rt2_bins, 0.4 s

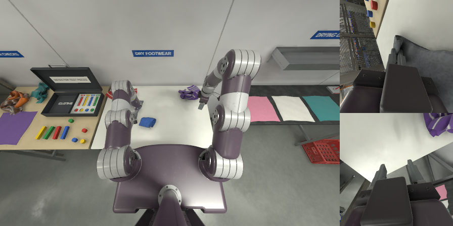R 470 -227 1013, 1 0 -100, 94 -35 1, 60. L 371 399 884, -44 71 -56, 34 -44 -83, 7. Base. Head 0 60. Camera 10 0 1687, 50 0 -87, 0 -100 0

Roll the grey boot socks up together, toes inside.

0 128 128 128 128 128 128 92 127 130 132 128 128 128 179 128 128 128 128 128
